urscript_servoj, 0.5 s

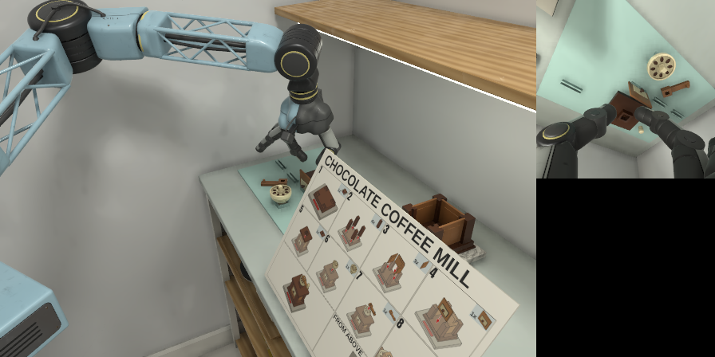R joints -25 71 -84 98 -93 -80 19, 765 -245 952, 26 6 -96, 3 100 7, 24, tips 0 -25 176, 30 124 157, 0 23 178, -30 125 157. Torso joints 472. Base. Camera -17 -640 1438, 71 47 -52, 51 -85 -8
servoj([-0.4327, 1.2361, -1.4675, 1.7157, -1.6213, -1.4017, 0.3260])
rq_move(215)
set_thumb([0.000, -0.025, 0.176])
set_index([0.030, 0.124, 0.157])
set_middle([0.000, 0.023, 0.178])
set_ring([-0.030, 0.125, 0.157])
set_torso([0.472])
set_base([0.000, 0.000, 0.0000])

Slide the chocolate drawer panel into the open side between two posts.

servoj([-0.4748, 1.2757, -1.4846, 1.6338, -1.8372, -1.5368, 0.2109])
rq_move(214)
set_thumb([0.000, -0.025, 0.175])
set_ring([-0.030, 0.124, 0.157])
